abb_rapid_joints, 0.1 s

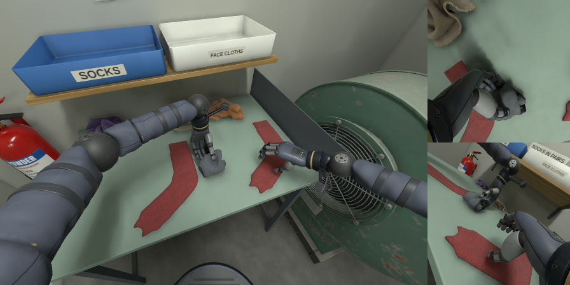R joints 39 68 -66 104 133 -20 -75, 503 -210 858, 26 39 -88, 50 73 47, 62, tips 15 8 124, 21 85 125, 4 85 125, -12 86 122, -28 88 109. L joints 70 12 -79 62 75 -88 74, 548 14 839, -62 -29 -73, -66 -31 68, 57, tips 15 -9 125, 21 -82 126, 4 -81 125, -13 -85 122, -28 -82 111. Torso joints 691. Base. Head 0 49. Camera 128 0 1400, 66 0 -75, 0 -100 0
T_ROB_R: MoveAbsJ [39.1,68.0,-65.9,103.7,133.5,-19.9,-74.6], vmax, fine, tool0;
T_ROB_R: g_MoveTo 62.1;
T_ROB_R: Set_thumb [15.2,8.0,124.3];
T_ROB_R: Set_index [20.8,85.1,125.0];
T_ROB_R: Set_middle [4.1,85.2,125.2];
T_ROB_R: Set_ring [-12.2,85.8,121.9];
T_ROB_R: Set_little [-27.8,87.8,109.5];
T_ROB_L: MoveAbsJ [69.6,11.7,-79.3,62.1,75.3,-87.9,73.7], vmax, fine, tool0;
T_ROB_L: g_MoveTo 57.3;
T_ROB_L: Set_thumb [15.1,-9.0,124.6];
T_ROB_L: Set_index [20.8,-81.7,125.9];
T_ROB_L: Set_middle [3.9,-81.1,125.5];
T_ROB_L: Set_ring [-13.0,-84.8,122.4];
T_ROB_L: Set_little [-28.5,-82.2,111.1];
Set_torso [691.2];
Set_base [0.0,0.0,0.0];
Set_head [0.0,48.6];

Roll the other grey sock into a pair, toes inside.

T_ROB_R: MoveAbsJ [39.2,68.0,-65.9,103.7,133.4,-19.9,-74.5], vmax, fine, tool0;
T_ROB_R: g_MoveTo 61.8;
T_ROB_R: Set_thumb [15.3,7.3,124.7];
T_ROB_R: Set_ring [-12.1,86.4,121.8];
T_ROB_R: Set_little [-27.7,88.0,109.4];
T_ROB_L: MoveAbsJ [70.9,13.7,-82.9,70.5,68.6,-85.6,81.2], vmax, fine, tool0;
T_ROB_L: g_MoveTo 65.9;
T_ROB_L: Set_thumb [15.1,-6.0,124.0];
T_ROB_L: Set_index [21.4,-87.0,125.9];
T_ROB_L: Set_middle [3.9,-87.1,125.5];
T_ROB_L: Set_ring [-12.0,-88.8,121.4];
T_ROB_L: Set_little [-27.5,-90.2,109.1];
Set_head [0.1,48.5];
